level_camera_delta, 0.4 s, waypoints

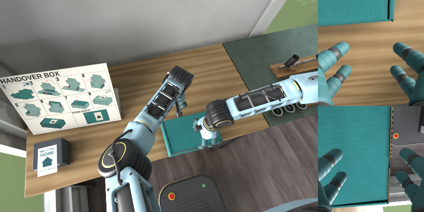R 195 705 194, 0 100 -4, 19 -4 -98, 74, tips 19 -45 131, 19 45 131, -19 45 131, -19 -44 131. L 62 678 317, -6 100 4, -98 -6 -17, 57, tips 19 37 132, 19 -37 131, -19 -37 131, -19 37 131. Base. Camera 1607, 2 91 42, 100 -2 0

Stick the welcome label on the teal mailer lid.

R516491519500537499500t500500500i500500500m500500500r500500500 L387496422507529522478t500489500i500511500m500511500r500489500 B500500500
